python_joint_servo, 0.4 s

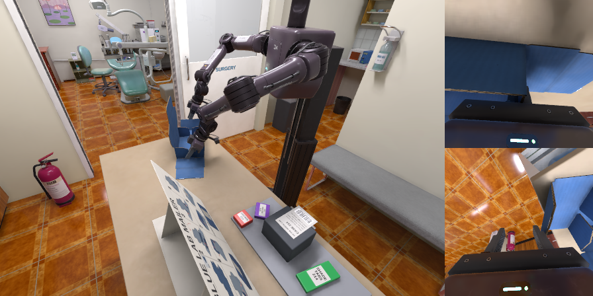R joints 86 53 -120 99 -39 -24 130, 530 -264 51, 40 0 -91, 1 100 1, 60. L joints 77 26 -117 91 -40 -39 146, 536 91 18, 52 -1 -86, 1 100 0, 2. Torso joints 853. Base. Camera 479 922 635, -12 -81 -57, -99 13 2
right.servo_j([1.494, 0.928, -2.091, 1.731, -0.680, -0.416, 2.274])
right.gripper.move(0.060)
left.servo_j([1.349, 0.459, -2.049, 1.595, -0.693, -0.684, 2.547])
left.gripper.move(0.002)
torso.move(0.853)
base.move(0.000, 0.000, 0.000)

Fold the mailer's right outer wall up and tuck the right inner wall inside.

right.servo_j([1.526, 0.854, -2.054, 1.819, -0.755, -0.522, 2.403])
left.servo_j([1.338, 0.450, -2.054, 1.577, -0.687, -0.678, 2.545])
left.gripper.move(0.000)
